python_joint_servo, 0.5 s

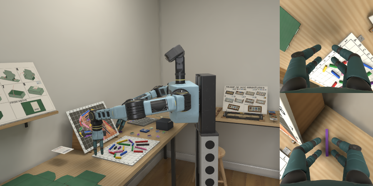R joints 63 71 -81 107 -117 51 -60, 534 -311 42, 47 11 -88, 22 -98 0, 25, tips 19 -20 131, 19 21 131, -19 20 131, -19 -21 131. L joints 90 35 -102 75 -87 78 -35, 559 203 68, 0 0 -100, 27 -96 0, 25, tips 19 21 131, 19 -21 131, -19 -21 131, -19 21 131. Torso joints 653. Base. Camera 211 1357 585, 8 -99 -15, -100 -7 -4
right.servo_j([1.101, 1.242, -1.412, 1.863, -2.049, 0.889, -1.042])
right.gripper.move(0.025)
right.move_thumb(0.019, -0.020, 0.131)
right.move_index(0.019, 0.021, 0.131)
right.move_middle(-0.019, 0.020, 0.131)
right.move_ring(-0.019, -0.021, 0.131)
left.servo_j([1.564, 0.617, -1.786, 1.317, -1.526, 1.353, -0.603])
left.gripper.move(0.025)
left.move_thumb(0.019, 0.021, 0.131)
left.move_index(0.019, -0.021, 0.131)
left.move_middle(-0.019, -0.021, 0.131)
left.move_ring(-0.019, 0.021, 0.131)
torso.move(0.653)
base.move(0.000, 0.000, 0.000)

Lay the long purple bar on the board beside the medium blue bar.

right.servo_j([1.069, 1.231, -1.427, 1.838, -2.081, 0.842, -1.042])
right.gripper.move(0.014)
right.move_thumb(0.019, -0.014, 0.131)
right.move_index(0.019, 0.016, 0.131)
right.move_middle(-0.019, 0.016, 0.131)
right.move_ring(-0.019, -0.016, 0.131)
